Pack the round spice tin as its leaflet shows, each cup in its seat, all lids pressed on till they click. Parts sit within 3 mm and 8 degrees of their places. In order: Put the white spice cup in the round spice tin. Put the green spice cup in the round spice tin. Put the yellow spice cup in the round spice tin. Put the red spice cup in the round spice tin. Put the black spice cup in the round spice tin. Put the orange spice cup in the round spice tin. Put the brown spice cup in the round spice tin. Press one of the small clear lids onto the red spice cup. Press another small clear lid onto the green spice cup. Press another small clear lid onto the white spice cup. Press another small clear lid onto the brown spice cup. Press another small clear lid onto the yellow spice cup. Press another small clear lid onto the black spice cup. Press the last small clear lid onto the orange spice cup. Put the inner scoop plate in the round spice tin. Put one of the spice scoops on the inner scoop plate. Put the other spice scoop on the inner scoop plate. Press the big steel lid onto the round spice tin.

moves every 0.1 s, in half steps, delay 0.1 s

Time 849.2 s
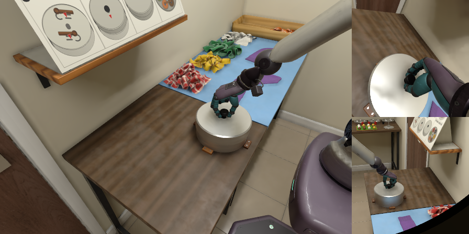C542 R540628397504600499403504524018t515526624i523559625m506559624r490543556l478542551e622511374

R504520500
R506512500
R504502498
R504494498
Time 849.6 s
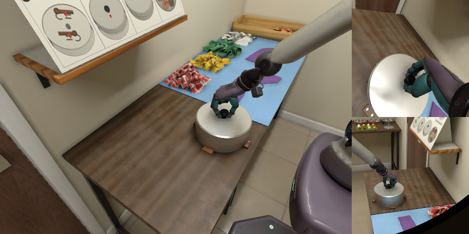C542 R540629397503600499403503524017t515525624i524558624m506557623r490543556l478542551e622512374

R504488498
R502486498
Rt501516496i498491497m500494498
hold
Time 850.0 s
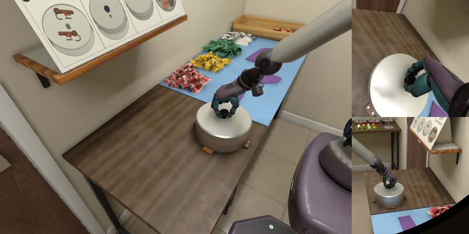C542 R540628397504600498403505524017t515526624i524559625m506559624r490543556l478542551e622511373

hold
hold
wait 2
R500496498t501508498i499495498m500497498
R500498498t500500499i500499500m500499500
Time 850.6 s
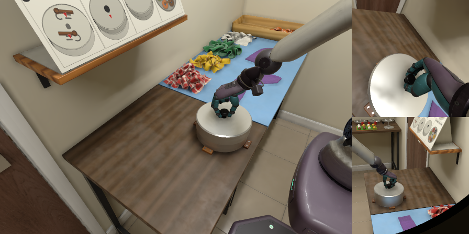C542 R540628397505600499403505524018t515526624i524559625m506559624r490543556l478542551e622511373

R500500498t500498500i500502500m500502500
Rt500497500i500504500m500504500
Rt500492500i501514500m500514500r500499502l500499501
R502494498t500490500i500516500m500517500r500497503l501497503
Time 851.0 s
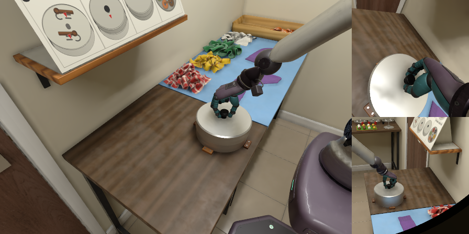C542 R540628397505600499403505524025t515522624i524563625m506562625r490543556l478542551e622511373

R502484498t500494500i499510500m500511501r500498506l501498505
R502468498t500501500i499503500r500499504
R502438498m500499500r500500503l500500502e536490464
R502414498500500502500r500500502l500500503e548484450
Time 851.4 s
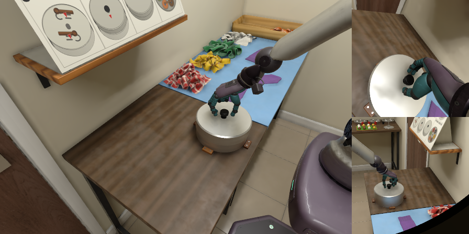C542 R540625397505600499403505524044t515517624i524575625m506576625r490540561l479539556e624509370

R502402498500500504500r500500502e552484442
R502406498502500506500r500500502l500500503e544484444
R502426498502498506500r500500502e536492456
R502450498502498506500r500500502
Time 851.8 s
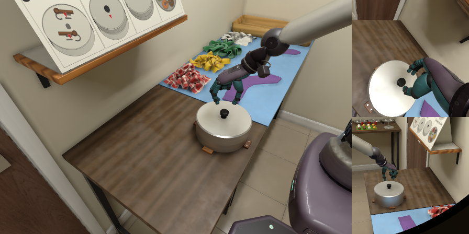C542 R540609397502600500403502524042t515518624i524575626m506575625r490540564l478539559e632507360

R502474498
Rr500500501
R500496500
hold
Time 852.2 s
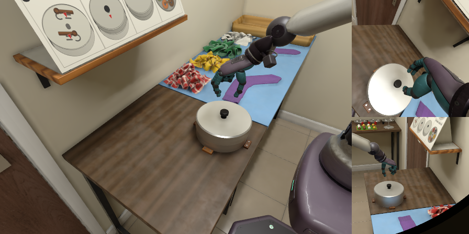C542 R540604397500600500403500523042t515518624i524575626m506575625r490540566l478539559e634507358

hold
hold
hold
hold
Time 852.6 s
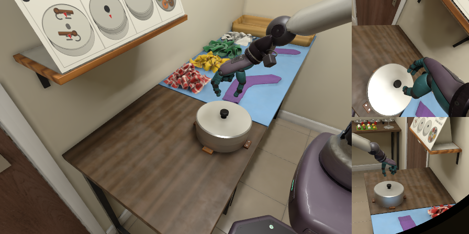C542 R540604397500600500403500523042t515518624i524575626m506575625r490540566l478539559e634507358

hold
hold
hold
hold
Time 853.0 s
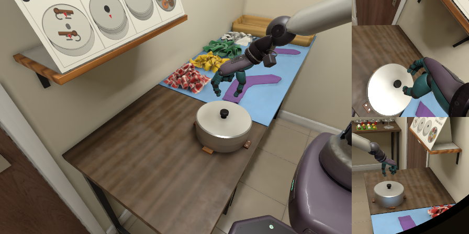C542 R540604397500600500403500523042t515518624i524575626m506575625r490540566l478539559e634507358

done
